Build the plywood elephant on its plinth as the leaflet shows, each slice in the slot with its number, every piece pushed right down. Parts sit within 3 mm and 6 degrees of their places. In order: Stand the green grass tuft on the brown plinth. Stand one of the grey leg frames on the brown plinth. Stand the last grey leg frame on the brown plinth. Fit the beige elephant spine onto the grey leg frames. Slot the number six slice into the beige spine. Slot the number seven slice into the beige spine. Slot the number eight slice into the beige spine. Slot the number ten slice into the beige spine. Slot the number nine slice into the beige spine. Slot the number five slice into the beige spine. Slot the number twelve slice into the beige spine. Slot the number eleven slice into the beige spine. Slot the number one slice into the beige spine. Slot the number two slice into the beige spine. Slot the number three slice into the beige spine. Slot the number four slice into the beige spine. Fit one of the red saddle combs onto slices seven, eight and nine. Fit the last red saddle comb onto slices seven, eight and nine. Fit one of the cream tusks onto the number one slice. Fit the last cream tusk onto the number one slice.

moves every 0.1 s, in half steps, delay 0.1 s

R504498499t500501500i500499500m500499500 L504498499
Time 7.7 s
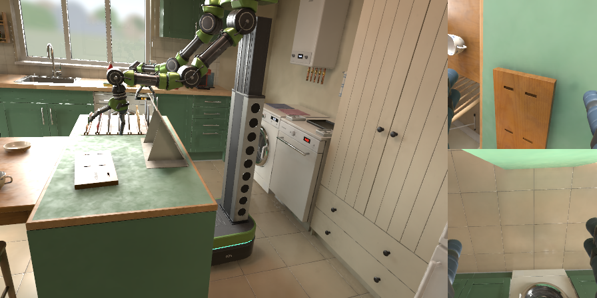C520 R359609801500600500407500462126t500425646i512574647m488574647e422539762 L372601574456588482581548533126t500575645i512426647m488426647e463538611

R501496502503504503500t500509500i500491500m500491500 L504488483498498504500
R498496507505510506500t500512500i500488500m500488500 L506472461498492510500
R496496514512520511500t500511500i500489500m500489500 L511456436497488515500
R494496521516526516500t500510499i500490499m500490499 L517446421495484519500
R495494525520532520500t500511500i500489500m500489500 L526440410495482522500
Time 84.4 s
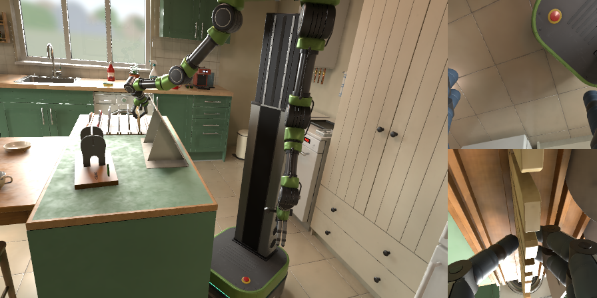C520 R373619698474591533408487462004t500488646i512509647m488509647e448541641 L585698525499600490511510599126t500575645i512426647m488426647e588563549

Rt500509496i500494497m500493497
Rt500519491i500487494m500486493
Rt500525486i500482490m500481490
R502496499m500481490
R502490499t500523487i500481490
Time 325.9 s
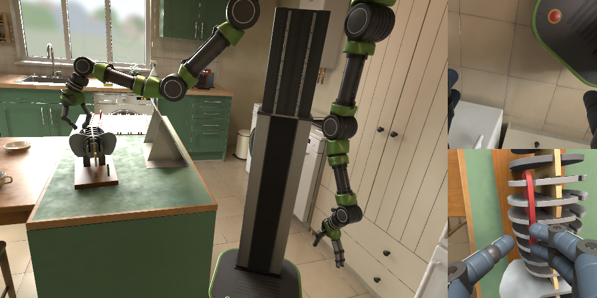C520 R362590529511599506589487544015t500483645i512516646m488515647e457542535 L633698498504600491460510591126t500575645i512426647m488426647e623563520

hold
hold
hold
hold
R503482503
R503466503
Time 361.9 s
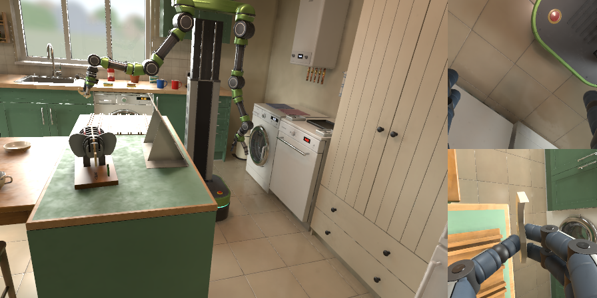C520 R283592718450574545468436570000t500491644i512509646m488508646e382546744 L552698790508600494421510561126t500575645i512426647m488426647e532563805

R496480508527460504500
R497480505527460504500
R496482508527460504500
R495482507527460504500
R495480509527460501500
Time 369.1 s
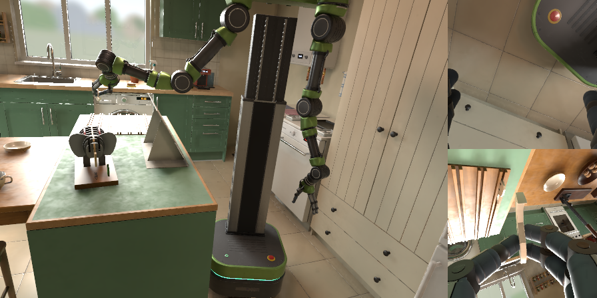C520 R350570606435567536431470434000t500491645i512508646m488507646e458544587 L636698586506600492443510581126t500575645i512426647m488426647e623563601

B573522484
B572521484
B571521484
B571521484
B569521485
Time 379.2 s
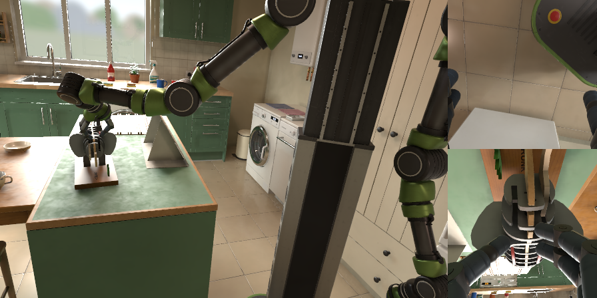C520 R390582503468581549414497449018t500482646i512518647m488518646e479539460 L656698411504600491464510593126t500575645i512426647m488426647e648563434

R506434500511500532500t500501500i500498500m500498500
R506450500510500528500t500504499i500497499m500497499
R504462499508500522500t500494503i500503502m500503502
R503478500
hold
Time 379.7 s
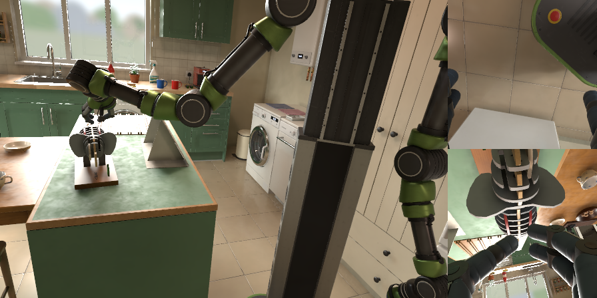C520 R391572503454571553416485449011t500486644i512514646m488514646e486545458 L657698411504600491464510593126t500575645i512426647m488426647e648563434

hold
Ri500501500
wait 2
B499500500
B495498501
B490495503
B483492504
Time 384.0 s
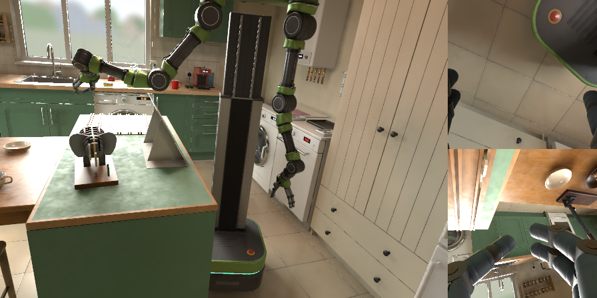C520 R322571620441571539433484427015t500483646i512516646m488516646e427545603 L603698604506600492440510579126t500575645i512426647m488426647e589563624

B486498504
B479497505
B472495506
B466494507
B461493509
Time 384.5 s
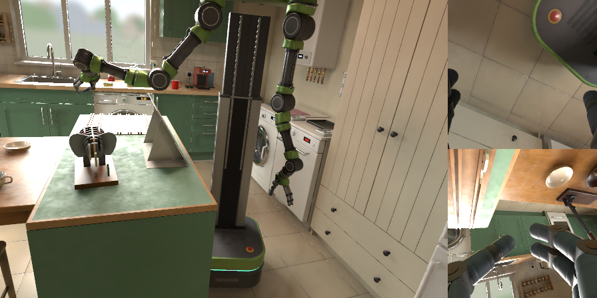C520 R321571625440570538434484426015t500483646i512516646m488516646e425545612 L602698615506600493438509578126t500575645i512426647m488426647e586563636

B455492511
B450491512
B445491513
B441490513
B437489514
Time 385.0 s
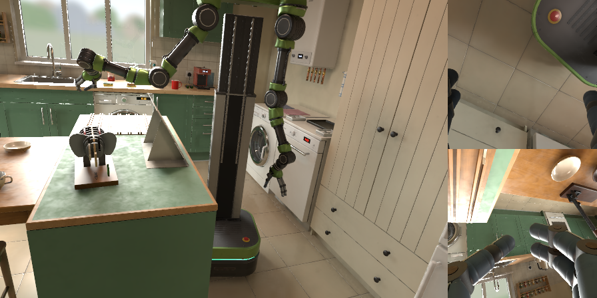C520 R316571641438570535438484424015t500483646i512516646m488516646e420545633 L597698642506600493435509576126t500575645i512426647m488426647e580563664

B433488515
B430487517
B427486517
B425486518
B424486518
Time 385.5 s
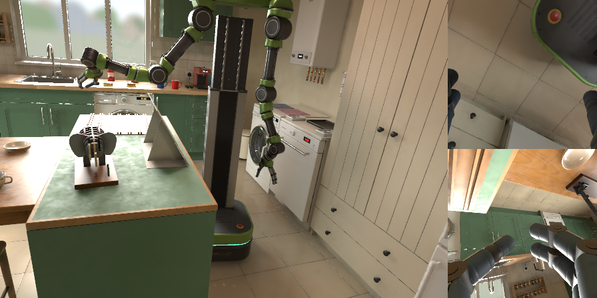C520 R307571664437570532442484420015t500483646i512516646m488516646e411545662 L588698680507600493431510572126t500575645i512426647m488426647e570563702

B424487518
B424486517
B424486518
B424486518
B426487517
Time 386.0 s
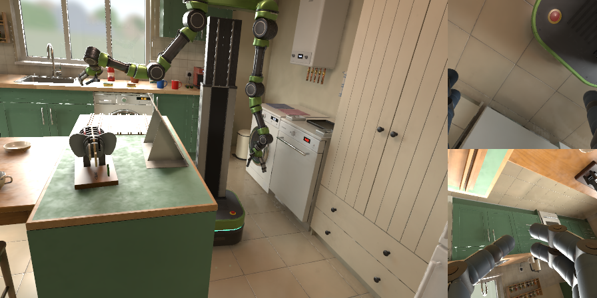C520 R296571688435570528447484417015t500483646i512516646m488516646e401545692 L575698722507600493427510567126t500575645i512426647m488426647e556563743

B428487516
B431488516
B434488516
B438489515
B442490514
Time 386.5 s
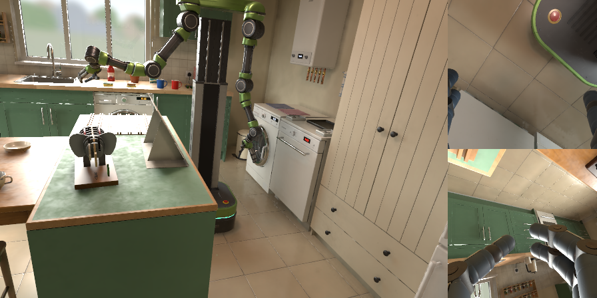C520 R285571709433571524452484414015t500483646i512516646m488516646e389545719 L561698760508600494423510563126t500575645i512426647m488426647e541563778

B447491512
B452491511
B457492510
B463494509
B469495507
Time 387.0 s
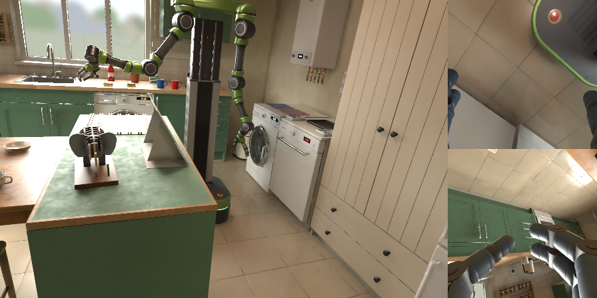C520 R276571724432571521456484412015t500483646i512516646m488516646e380545737 L550698786508600494420510560126t500575645i512426647m488426647e530563802

B475496506
B481497504
B488498503
hold
hold
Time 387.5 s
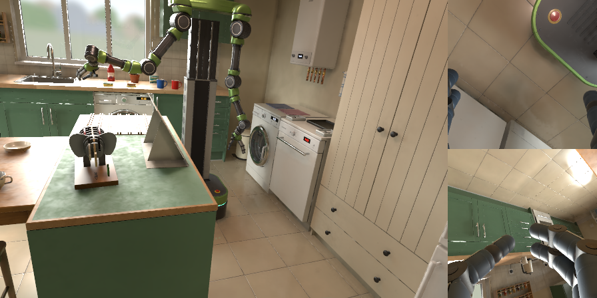C520 R272571730432571520457484411015t500483646i512516646m488516646e377545744 L546698796508600494419510558126t500575645i512426647m488426647e526563810

hold
hold
hold
hold
hold
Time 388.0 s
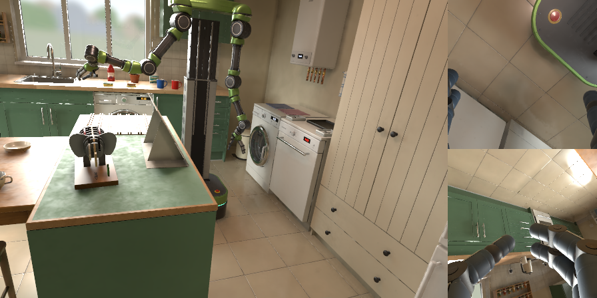C520 R272571729432570520457484411015t500483646i512516646m488516646e377545743 L546698796508600494419510558126t500575645i512426647m488426647e526563810

R501504504 L501506502e500506500
R501514502e500514500 L501516502e500516500
R503526500e500528500 L503530500e498528501
R503540500e500542500 L501542502e498542501
R501552502e500550500 L501554502e506550495
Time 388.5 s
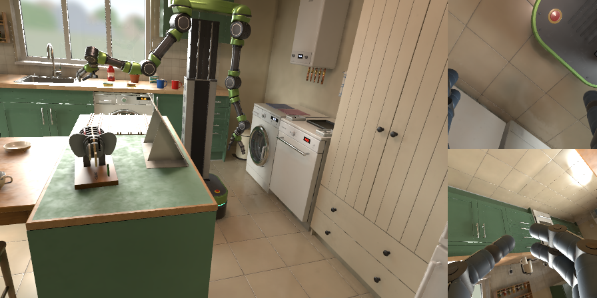C520 R272574729432570520457484411015t500483646i512516646m488516646e377549743 L546701796508600494419510558126t500575645i512426647m488426647e526567810

R501564502e501554502 L501566502e523554484
R501562502e501554502 L500564500e518554487
R503556503e500554500 L502558499e510554494
R503550503e500552500 L500554500e500552500
R503550503e500552500 L501554502e502552499
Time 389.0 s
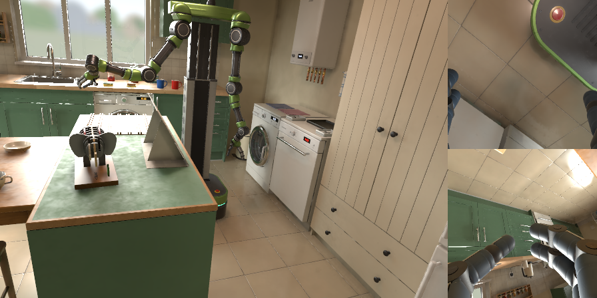C520 R272587729432570520457484411015t500483646i512516646m488516646e377560743 L546714796508600494419510558126t500575645i512426647m488426647e529578808

R501550502e500552500 L501552502e498552501
R501550502e499552498 L501552502e498552501
R501548502e499552498 L501550502e494552505
R501548502e499552498 L501552502e495554504
R501552502e500554500 L501554502e500554500
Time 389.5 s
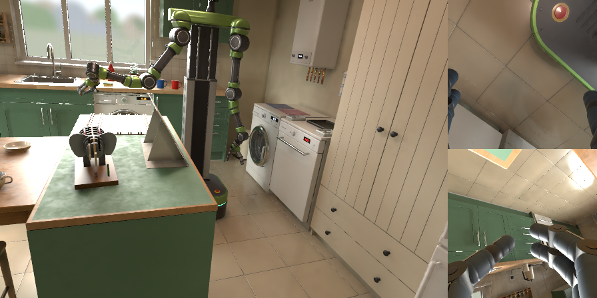C520 R272598729432571520457484411015t500483646i512516646m488516646e377572743 L546725796508600494419510558126t500575645i512426647m488426647e529589808

R501552502e500554500 L501554502e502554499
R501552502e500552500 L500552500e498552501
R501550502e500552500 L500552500e497552503
R503550503e500552500 L500552500e497552503
R503550503e500552500 L501552502e498554501
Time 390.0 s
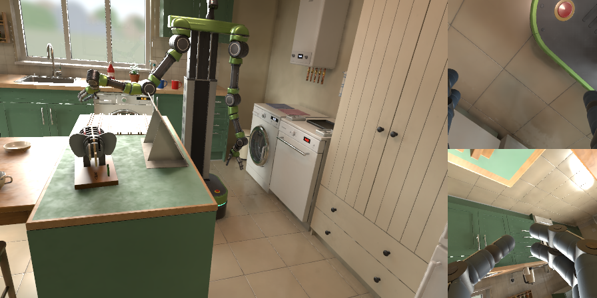C520 R272609729432570520457484411015t500483646i512516646m488516646e377583743 L546736796508600494419510558126t500575645i512426647m488426647e529601808

R503546503e500552500 L501550502e494552505
R501540502e497550500 L501542502e480552514
R500528503e496540498 L500530503e477542516
L500516503e483524511
R500504503 Le495510504
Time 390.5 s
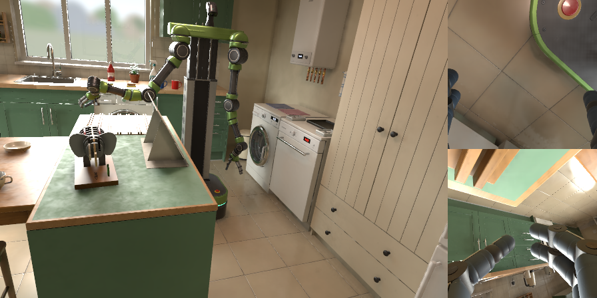C520 R272618729432571520457484411015t500483646i512516646m488516646e377592743 L546745796508600494419510558126t500575645i512426647m488426647e526610810

hold
L500502500
hold
hold
hold
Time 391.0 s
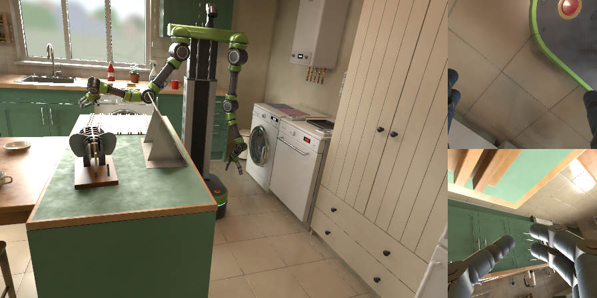C520 R272619729432570520457484411015t500483646i512516646m488516646e377592743 L546746796508600494419510558126t500575645i512426647m488426647e526610810

R496498485493500498500
R490494466483500496500
R481492440472502492500
R480490423463502490500
R479490410457504486500
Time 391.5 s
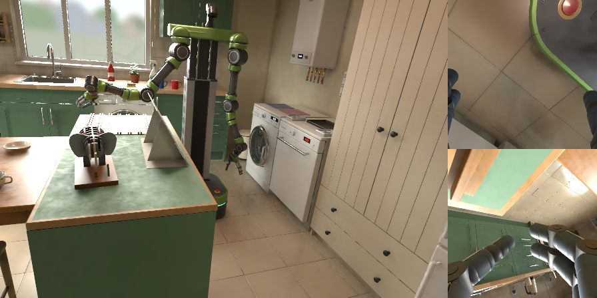C520 R270618721435575511456474414015t500483646i512516646m488516646e372588740 L546746796508600494419510558126t500575645i512426647m488426647e526610810

R484488404455504483500
R489488400455506480500
R496488399456506479500
R505488400456508479500
R511488402457508476500
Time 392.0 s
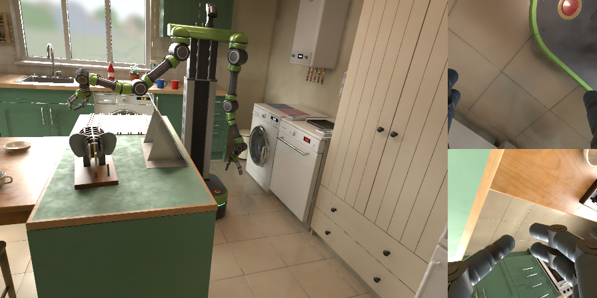C520 R267616699445583489447455428015t500483646i512516646m488516646e363577734 L546746796508600494419510558126t500575645i512426647m488426647e526610810

R521488404458508475500
R530488405458508475500
R537488407460510474500
R543488409461510472500
R550488414461510470500
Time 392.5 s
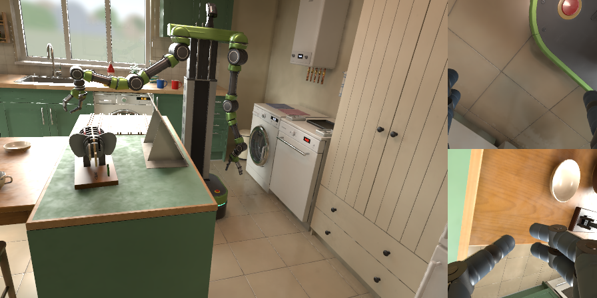C520 R273615677459585467433447447015t500483646i512516646m488516646e359569730 L546746796508600494419510558126t500575645i512426647m488426647e526610810

R557490418461510470500
R562490425463512468500
R566488429463512468500
R570488434465512467500
R574490438466512466500
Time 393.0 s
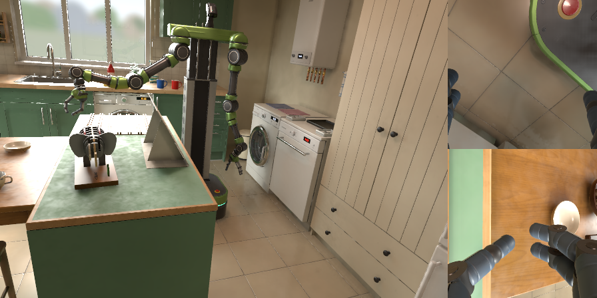C520 R286612660474581448418453467015t500483646i512516646m488516646e360569729 L546746796508600494419510558126t500575645i512426647m488426647e526610810

R579492442469510463500
R580492446471510462500
R582492452472508461500
R583496459475506461500
R578508468480504464500
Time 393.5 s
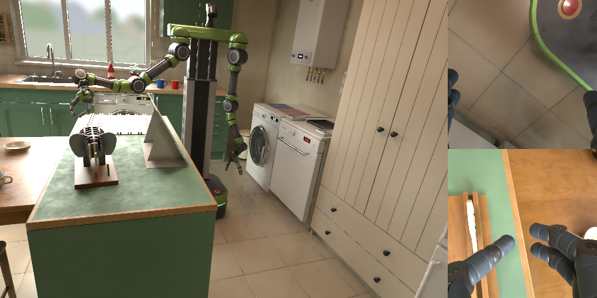C520 R303611648490574433406471482015t500483646i512516646m488516646e364575729 L546746796508600494419510558126t500575645i512426647m488426647e526610810

R570526481487500469500
R555536493492496478500
R539536503497492484500
R524524506 L501500502
hold
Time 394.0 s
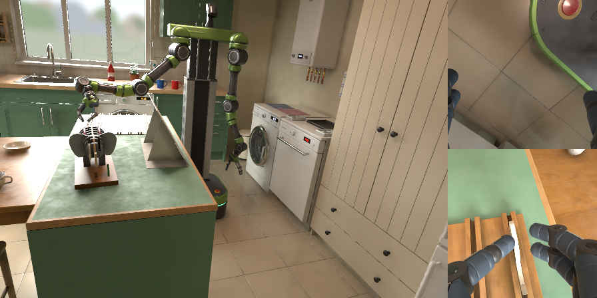C520 R315617645504570429403486481015t500483646i512516646m488516646e367578730 L546746796508600494419510558126t500575645i512426647m488426647e526610810

hold
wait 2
R501500502
R501504502
R503516500
R501528502
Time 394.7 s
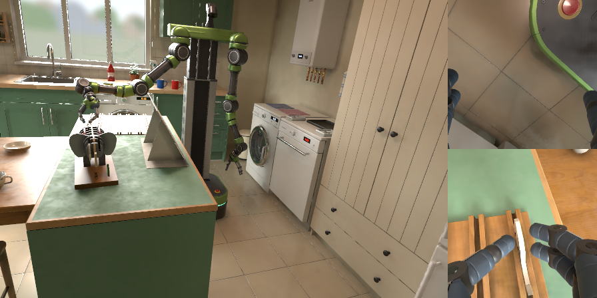C520 R315618645504571429403487481015t500483646i512516646m488516646e367578730 L546746796508600494419510558126t500575645i512426647m488426647e526610810

R501534502
R501532502
R501520502
R503510503
hold
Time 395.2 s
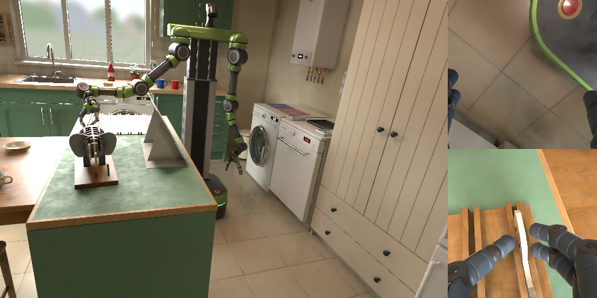C520 R315625645505570429403487481015t500483646i512516646m488516646e367578730 L546746796508600494419510558126t500575645i512426647m488426647e526610810

hold
hold
Rt500504500i500496500m500496500
Rt500505500i500495500
Rt500505500m500496500
Rt500505500i500495500m500495500
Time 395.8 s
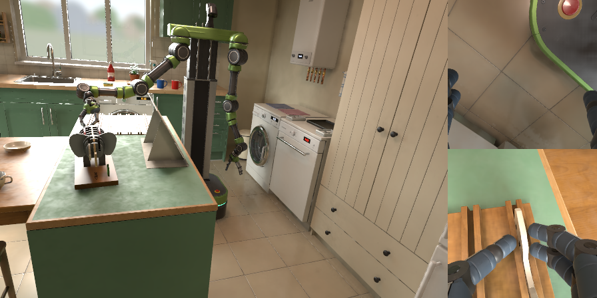C520 R315625645504571429403487481009t500487646i512513647m488513646e367578730 L546746796508600494419510558126t500575645i512426647m488426647e526610810

Rt500505500i500495500
Rt500505500i500495500m500495500
Rt500504498i500497499m500497499
Rt500513493i500490495m500490495
Rt500522487i500483491m500483491
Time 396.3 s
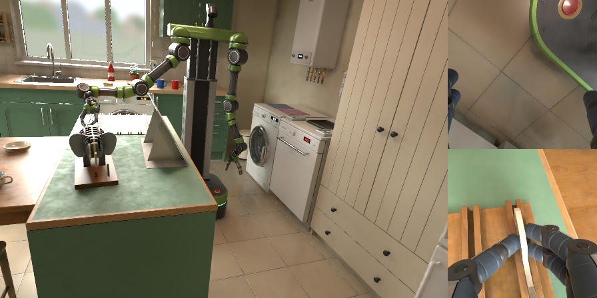C520 R315625645504571429403487481003t500490646i512510647m488510647e367578730 L546746796508600494419510558126t500575645i512426647m488426647e526610810

Rt500524485i500481490m500481490
Rt500517490i500486493m500486493
R500492503t500515492i500487494m500487494
R500486503t500515493
R500478503
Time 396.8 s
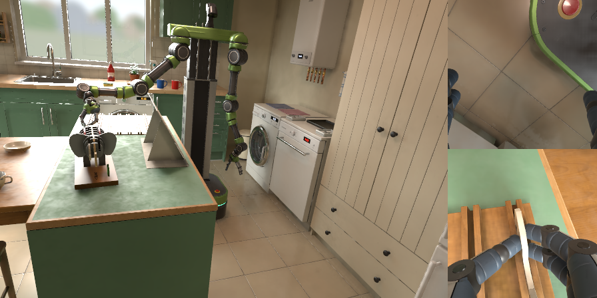C520 R315624645504571429403487481000t500492644i512509646m488509646e367578730 L546746796508600494419510558126t500575645i512426647m488426647e526610810

R501472502
R503464503497500503500
R503456503492500506500
R503452503483500514500
R503452503477500519500
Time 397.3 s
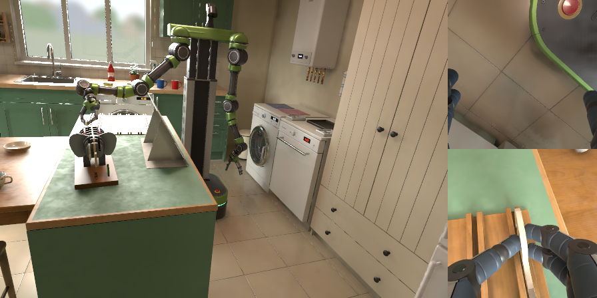C520 R315618645503569428403484481000t500492644i512509646m488509646e369580731 L546746796508600494419510558126t500575645i512426647m488426647e526610810

R504460505475500521500
R504464505479500518500
R503472503483500514500
R503480503488500510500
R500488503492500506500
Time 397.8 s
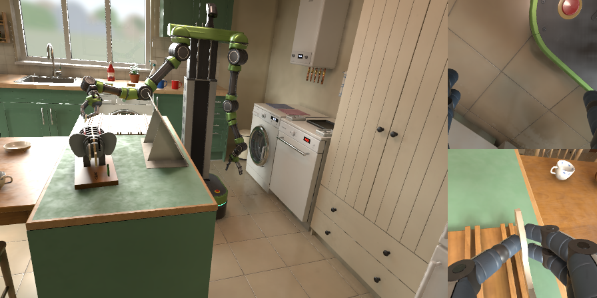C520 R316611645495557418406469485000t500492644i512509646m488509646e373587735 L546746796508600494419510558126t500575645i512426647m488426647e526610810

hold
hold
hold
R501496502
R501492502 L501494502e500494500
R501482502e500484500 L501486502e500486500
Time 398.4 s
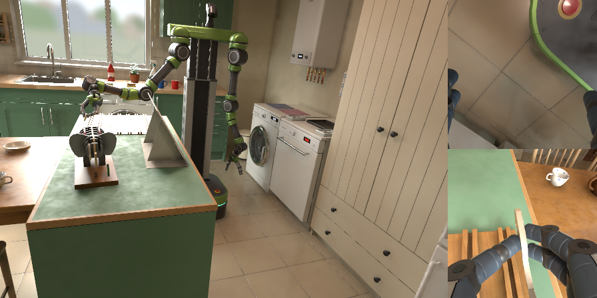C520 R315610645493555417407467485000t500492644i512509646m488509646e374587736 L546746796508600494419510558126t500575645i512426647m488426647e526610810

R503470503e500472500 L500472500e500472500
R503456503e500460500 L500460500e500460500
R503444503e500450500 L500446500e492450506
R501434502e497444500 L501436502e482446513
R500432503e497444500 L500436503e482446513
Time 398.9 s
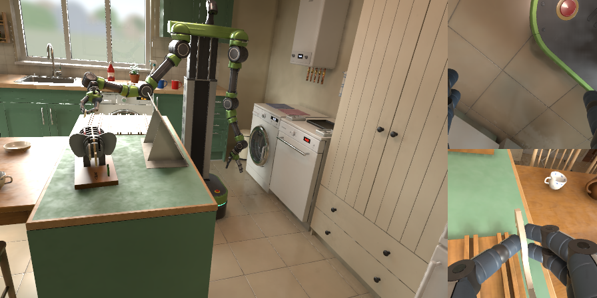C520 R315602645493555417407467485000t500492644i512509646m488509646e374579736 L546738796508600494419510558126t500575645i512426647m488426647e525602811

R500438503e497446500 L501440502e488446507
R501446504e500448500 L501448502e500448500
R503448503e500448500 L501450502e502448499
R503446503e500448500 L501448502e500448500
R501446502e500446500 L501450502e502448499
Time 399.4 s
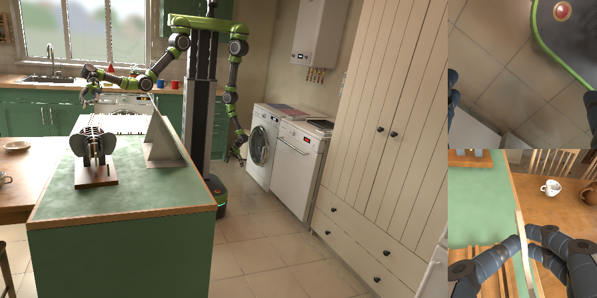C520 R315590645493555417407467485000t500492644i512509646m488509646e374568736 L546726796508600494419510558126t500575645i512426647m488426647e523591812

R501444502e499446498 L498448501e498448501
R501448502e500448500 L498450501e502448499
R501446502e500446500 L501446502e498448501
R503444503e500446500 L501446502e498446501
R503442503e500446500 L501446502e498446501
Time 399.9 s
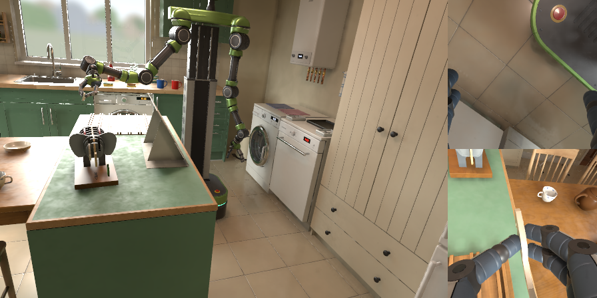C520 R315579645493555417407467485000t500492644i512509646m488509646e374556736 L546715796508600494419510558126t500575645i512426647m488426647e523580812

R501444504e500446500 L501448502e500446500
R500446503e500446500 L501450502e502448499
R500446503e498448501 L501448502e500448500
R501446502e500448500 L501450502e502448499
R503448503e500448500 L501450502e502448499
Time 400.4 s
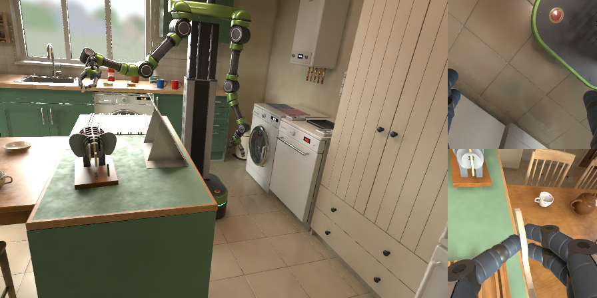C520 R315567645493555417407467485000t500492644i512509646m488509646e373545736 L546703796508600494419510558126t500575645i512426647m488426647e523569812

R503448503t500514493i500486493e500448500 L501450502e502448499
R503452503e500448500 L501452502e506448495
R503458503e501448502 L501462502e518450487
R503472503e501462502 L501474502e518464487
hold
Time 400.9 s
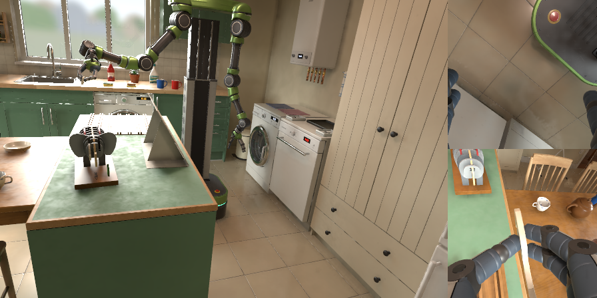C520 R315558645493555417407467485000t500491645i512509646m488509646e374535736 L546694796508600494419510558126t500575645i512426647m488426647e526558810

hold
hold
R500494503
hold
hold
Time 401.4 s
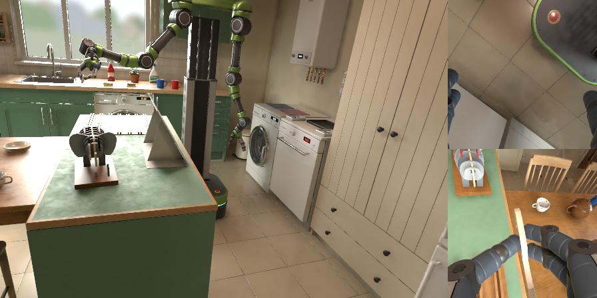C520 R315557645493556417407467485000t500491645i512509646m488509646e374534736 L546693796508600494419510558126t500575645i512426647m488426647e526558810

hold
B502500500
B505500500
R501498502 B511500500
B516500500
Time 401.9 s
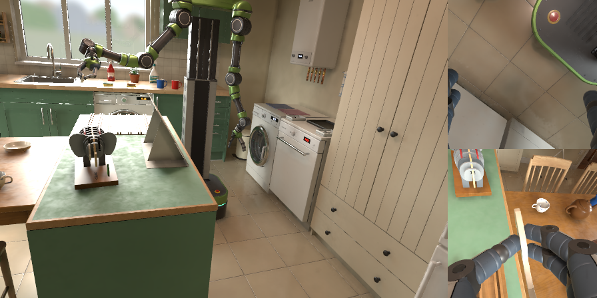C520 R316556644493555417407467485000t500491645i512509646m488509646e374534734 L546693795508600494419510558126t500575645i512426647m488426647e527558808

B521500500
B526500500
B531501501
B536501501
B540500501
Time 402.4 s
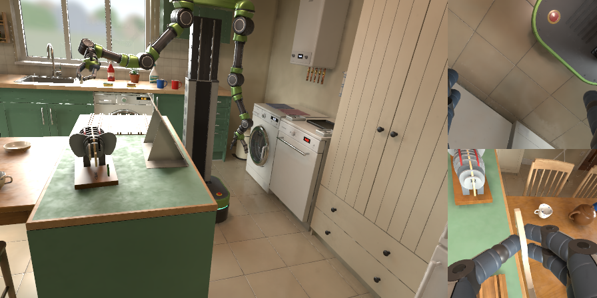C520 R321557630494555417407467485000t500491645i512509646m488509646e380534721 L551693781508600494419510558126t500575645i512426647m488426647e532558795

B545500500
B548500500
B552501500
B555500501
B559501501
